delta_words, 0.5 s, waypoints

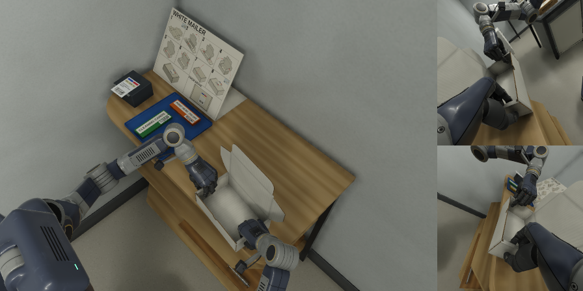R 84 1125 457, -7 99 12, -45 -14 88, 0, tips 15 39 123, 16 59 124, 7 45 62, -10 43 56, -22 42 51. L -50 1123 630, 11 99 -10, -72 14 67, 5, tips 15 -28 124, 17 -52 125, 6 -44 73, -10 -41 66, -21 -39 60. Base. Camera 2019, 0 80 60, 100 0 0

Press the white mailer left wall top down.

R right 43 away 38 ccw 4t504522490i504479491m500500500r500500500l500500499 L right 33 down 3 away 29 ccw 4 close 5t504465486i506531482m500500494r500500495l501499496 B500500500
